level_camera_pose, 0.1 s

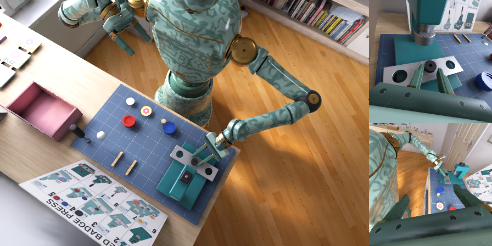R -112 674 555, 70 48 -53, -39 -36 -85, 110. L 125 919 191, -71 55 -45, -54 -1 84, 33. Base. Camera 1815, 7 93 35, 100 -8 0
R472669389570548447461464415110 L531730298429555455446499584033 B500500500

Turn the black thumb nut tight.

L524730294429555455446499584032
